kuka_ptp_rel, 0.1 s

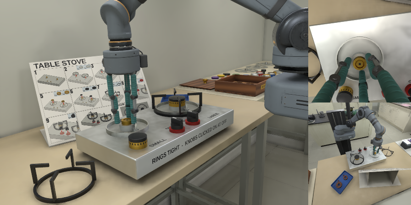R joints -80 54 45 80 -18 65 153, 483 345 107, 0 0 -100, 58 -81 0, 41. Torso joints 801. Camera -94 811 356, 68 -69 -27, -72 -69 -5

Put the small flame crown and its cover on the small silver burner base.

PTP_REL {A1 0.18, A2 -0.31, A3 -0.89, A4 0.05, A5 -0.32, A6 1.01, A7 -0.45}
